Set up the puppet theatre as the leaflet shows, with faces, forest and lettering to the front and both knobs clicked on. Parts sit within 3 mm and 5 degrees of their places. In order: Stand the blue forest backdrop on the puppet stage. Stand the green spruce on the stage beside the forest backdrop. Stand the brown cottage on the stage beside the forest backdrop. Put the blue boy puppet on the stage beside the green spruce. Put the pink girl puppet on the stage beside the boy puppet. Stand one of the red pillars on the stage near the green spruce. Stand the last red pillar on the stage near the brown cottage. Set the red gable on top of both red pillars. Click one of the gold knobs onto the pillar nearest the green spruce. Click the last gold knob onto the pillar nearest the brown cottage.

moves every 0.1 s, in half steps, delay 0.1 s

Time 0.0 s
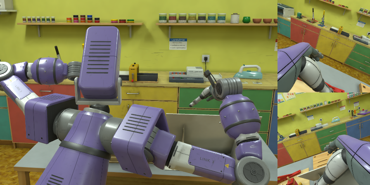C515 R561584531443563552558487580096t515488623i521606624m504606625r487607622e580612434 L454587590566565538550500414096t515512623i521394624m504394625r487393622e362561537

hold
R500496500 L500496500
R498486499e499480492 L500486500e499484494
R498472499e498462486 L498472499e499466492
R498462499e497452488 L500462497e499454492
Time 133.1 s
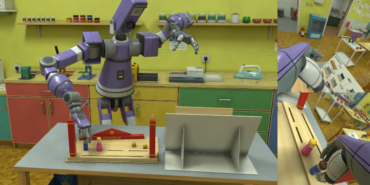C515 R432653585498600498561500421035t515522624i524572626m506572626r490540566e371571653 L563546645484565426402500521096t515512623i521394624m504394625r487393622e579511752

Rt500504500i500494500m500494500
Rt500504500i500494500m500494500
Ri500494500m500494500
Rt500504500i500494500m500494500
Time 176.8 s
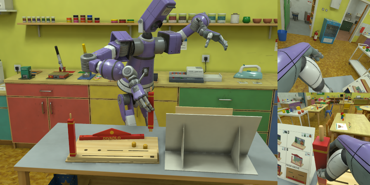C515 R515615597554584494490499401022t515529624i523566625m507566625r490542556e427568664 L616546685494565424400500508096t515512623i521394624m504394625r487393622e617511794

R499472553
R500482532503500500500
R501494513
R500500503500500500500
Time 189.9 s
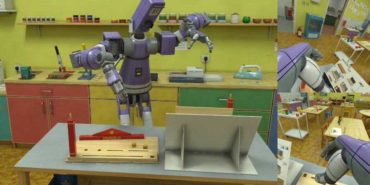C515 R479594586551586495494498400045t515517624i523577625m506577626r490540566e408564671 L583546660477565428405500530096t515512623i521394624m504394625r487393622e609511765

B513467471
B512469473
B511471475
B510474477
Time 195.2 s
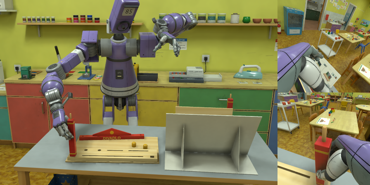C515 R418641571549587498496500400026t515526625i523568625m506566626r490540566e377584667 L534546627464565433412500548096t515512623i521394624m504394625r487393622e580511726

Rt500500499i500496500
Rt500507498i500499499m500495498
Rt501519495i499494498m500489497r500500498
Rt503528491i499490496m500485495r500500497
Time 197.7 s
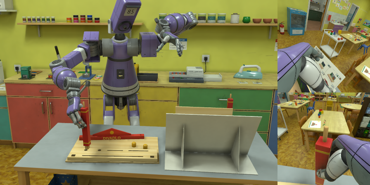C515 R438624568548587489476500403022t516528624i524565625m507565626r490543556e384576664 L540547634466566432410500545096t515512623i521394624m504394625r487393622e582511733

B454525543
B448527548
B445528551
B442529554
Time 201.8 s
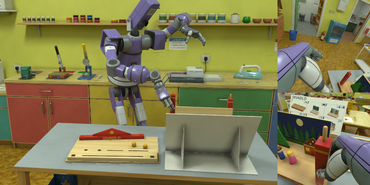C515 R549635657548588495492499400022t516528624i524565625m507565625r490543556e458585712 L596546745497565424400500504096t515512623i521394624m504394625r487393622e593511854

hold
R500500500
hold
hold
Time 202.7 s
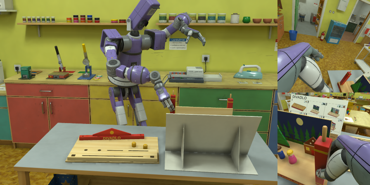C515 R549636657548588495492499400022t517528624i523565625m507564625r490543556e458585712 L596546745497565424400500504096t515512623i521394624m504394625r487393622e593511854

R500512500
R500508500500498500500
R500504500t500522493i499492497m499487494
R497504500t500507498i500497499m499496498
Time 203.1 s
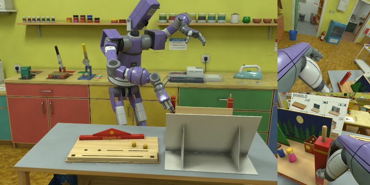C515 R549638657548588496493499400022t517528624i523565625m507564625r490543556e458586712 L596546745497565424400500504096t515512623i521394624m504394625r487393622e593511854

Rt500499500i500501500m500501500
Rt500499500i500501500m500501500
Rt500498500i500502500m500502500
Rt500498500i500502500m500502500
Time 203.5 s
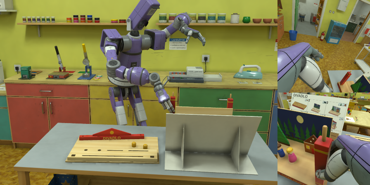C515 R549638657548588496494499400026t517525625i524567625m507566625r490543556e458586712 L596546745497565424400500504096t515512623i521394624m504394625r487393622e593511854

Rt499494500i500506500m500506500r500499502
Rt499495500m500506500r500499505
Rt498497500i500503501r500499505
Rr500499505
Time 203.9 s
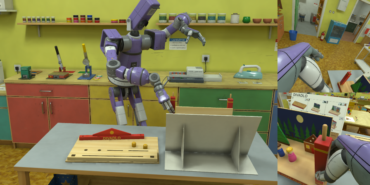C515 R549639657548588496494499400035t517521625i524572625m507571625r490542558e458586713 L596546745497565424400500504096t515512623i521394624m504394625r487393622e593511854

R500498500r500499505
R500492500r500499505
R500482500
R501462498
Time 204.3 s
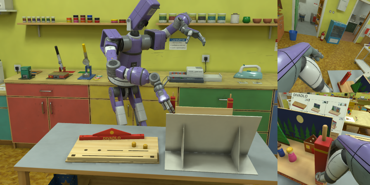C515 R549638657548588496493499400037t515520625i524572626m507573625r490541564e458586712 L596546745497565424400500504096t515512623i521394624m504394625r487393622e593511854

R501444498i500501500
R500424500
R500412500
R500406500
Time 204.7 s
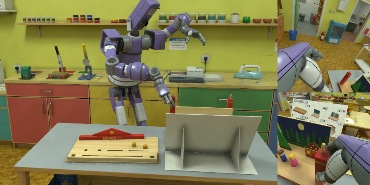C515 R549626657548588495493498400038t515520625i524573626m507573625r490541566e456581710 L596546745497565424400500504096t515512623i521394624m504394625r487393622e593511854

R497408500t500503500i500496500m499498501
R480430500497500500500t500504499i500497499m499499500
R459452503t501513498i499493499m499495499r500500498
R432488503494500501500t500503500i500498500m500497500r500499500
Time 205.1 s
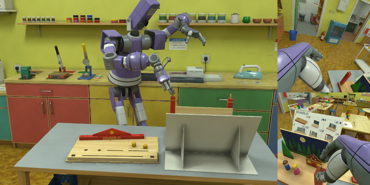C515 R547607657548588494493497400034t515522624i524570626m506572625r490541566e454573707 L596546745497565424400500504096t515512623i521394624m504394625r487393622e593511854

R413516502490498503500t500508499i500495499m500495499r500500499
R402530503489498502500t499496501i501501500m500500501r500500501
R396534504489500502500i500501500
R403534505492500501500m500501501
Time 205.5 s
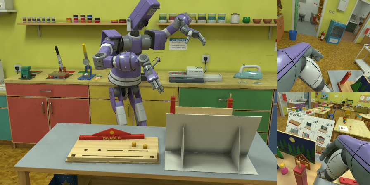C515 R529608658547588489494491401022t515530624i524566625m506567625r490540565e435573708 L596546745497565424400500504096t515512623i521394624m504394625r487393622e593511854

R409532504492500501500
R427524502492498501500
R453514501
R477508501
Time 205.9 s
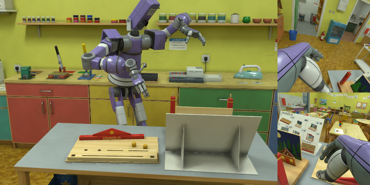C515 R510615658546587483494484402028t515525624i523568625m506569626r490540566e417574714 L596546745497565424400500504096t515512623i521394624m504394625r487393622e593511854

hold
hold
hold
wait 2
R498500499
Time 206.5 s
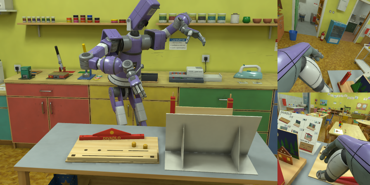C515 R507616658546587483495483402028t515525624i523568625m506568626r490540566e414574715 L596546745497565424400500504096t515512623i521394624m504394625r487393622e593511854

R500500497
hold
hold
hold
R487506493501500506500
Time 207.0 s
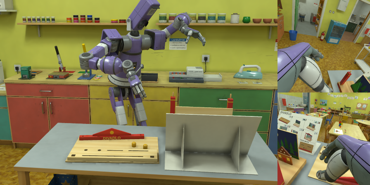C515 R507616658546587483495484402028t515525624i523568625m506568626r490540566e414574715 L596546745497565424400500504096t515512623i521394624m504394625r487393622e593511854

R473516483502500511500
R453528469505500521500
R440538460507498527500
R431544453507496532500
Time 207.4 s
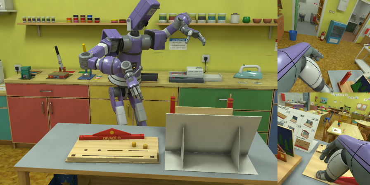C515 R501619654538591484496485401028t515525624i523568625m506568626r490540566e414573715 L596546745497565424400500504096t515512623i521394624m504394625r487393622e593511854

R427546450508498533500
R424548451510498534500
R426548452509498536500
R424548451507498535500
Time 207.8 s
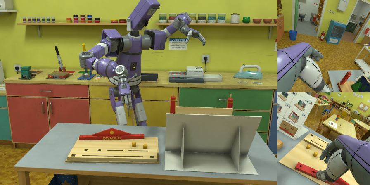C515 R484630644515599491501491400028t515525624i523568625m506568626r490540566e415572714 L596546745497565424400500504096t515512623i521394624m504394625r487393622e593511854

R427546450508498533500
R434548455507498532500
R445546463506498526500
R461546475504498518500
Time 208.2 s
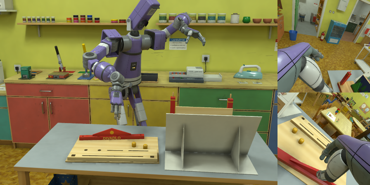C515 R467640633489599497504498400028t515525624i523568625m506568626r490540566e421573712 L596546745497565424400500504096t515512623i521394624m504394625r487393622e593511854

R480540486500498510500
R491532496
R497520500499500502500
hold
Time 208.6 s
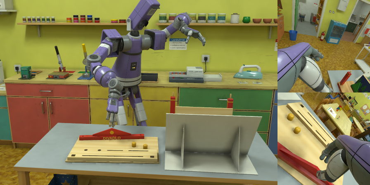C515 R461649629480598499506500400028t515525624i523568625m506568626r490540566e426577711 L596546745497565424400500504096t515512623i521394624m504394625r487393622e593511854

R501502498
hold
hold
R502506501
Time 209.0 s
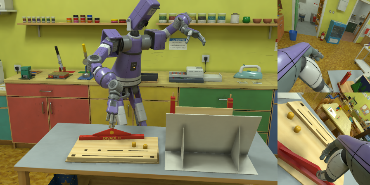C515 R461650629480598499506500400028t515525624i523568625m506568626r490540566e427577711 L596546745497565424400500504096t515512623i521394624m504394625r487393622e593511854

R500514500
R499524502
R499532502
R500534500
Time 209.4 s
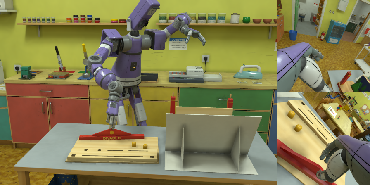C515 R461653629480598499506500400028t515525624i523568625m506568626r490540566e428579711 L596546745497565424400500504096t515512623i521394624m504394625r487393622e593511854

R500530500
R500520500
R500512500
hold
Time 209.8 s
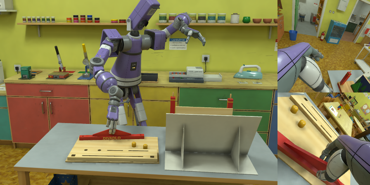C515 R461659630480598499506500400028t515525624i523568625m506568626r490540566e431582712 L596546745497565424400500504096t515512623i521394624m504394625r487393622e593511854

hold
hold
Rt500506500i500496500m500494500
hold
Ri500496500m500494500
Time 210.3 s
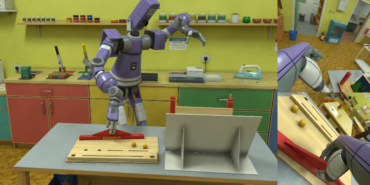C515 R461660629480598499506500400027t515526624i523568625m506568626r490540566e431582712 L596546745497565424400500504096t515512623i521394624m504394625r487393622e593511854

Rt500504500i500496500m500494500
Rt500504500i500496500m500494500
Rt500504500i500496500m500494499
Rt500504500i500495500m500494499
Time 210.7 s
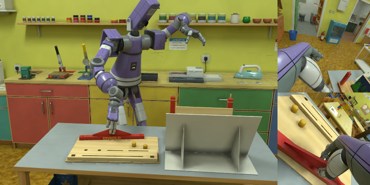C515 R461660629480598499506500400015t515532624i523563625m506560626r490540566e431582712 L596546745497565424400500504096t515512623i521394624m504394625r487393622e593511854

Rt500504500i500495500m500499500
Rt500505500i500495500
Rt500499500i500495500
Rt500502499i500498500m500499499
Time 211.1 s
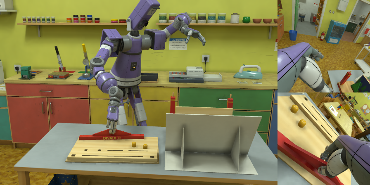C515 R461660629480598499506500400006t515536625i524557625m506557626r490540566e431582712 L596546745497565424400500504096t515512623i521394624m504394625r487393622e593511854

Rt502516494i498493497m500491496r500500499
Rt504532485i497487493m499485492r500500497
Rt506541477i496481490m499481489
R500496500t506539478r500500497
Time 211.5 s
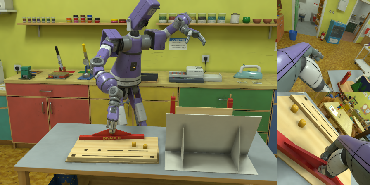C515 R461660629480598499506500400002t515538624i523555625m506555625r490541564e431582712 L596546745497565424400500504096t515512623i521394624m504394625r487393622e593511854

R500488500r500500497
R500472500500502500500
R500456500r500500497
R504444505500508500500
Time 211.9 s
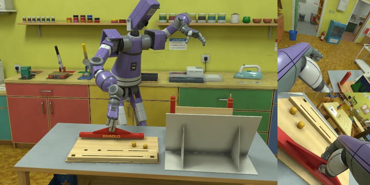C515 R461658629480598499505500400001t515539624i522556625m505555625r490541561e430581712 L596546745497565424400500504096t515512623i521394624m504394625r487393622e593511854

R509444511501516498500t505537479r500501497
R514450518501524498500
R521458525501532498500
R523466526501536498500r500501498
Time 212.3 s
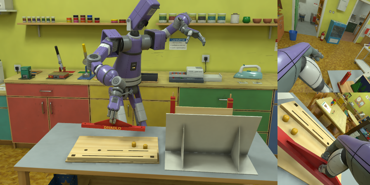C515 R463646632481598501494500400001t515539624i522556625m505555625r490541558e427576711 L596546745497565424400500504096t515512623i521394624m504394625r487393622e593511854

R525468527501538498500
R523466529501538498500
R523466529501540498500
R523468529501538498500
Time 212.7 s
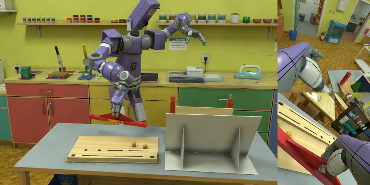C515 R469638639484599507463501407001t515539624i522556625m505555625r490542556e430574709 L596546745497565424400500504096t515512623i521394624m504394625r487393622e593511854

R523468529501538498500
R523468529501538498500
R523468529501538498500
R523468529501538498500
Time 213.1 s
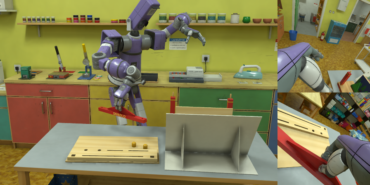C515 R473631645488599511440501420001t515539624i522556625m505555625r490542556e436573708 L596546745497565424400500504096t515512623i521394624m504394625r487393622e593511854

R523466529501538498500
R523466529501538498500e533474492
R523468529503538500500t504537480r500501500e533466492
R522466528501538498500e530464492
